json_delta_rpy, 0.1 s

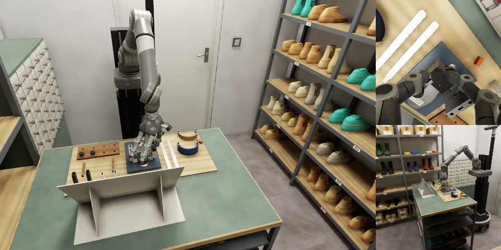R 668 46 128, 0 0 -100, 68 -73 0, 31, tips 0 -28 176, 30 125 157, 0 26 178, -30 123 158. Base. Camera 1594 -71 858, -80 25 -55, 27 96 4

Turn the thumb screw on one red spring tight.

{"arm": {"rotation": {"roll": -0.1, "pitch": 0.0, "yaw": 10.9}}}
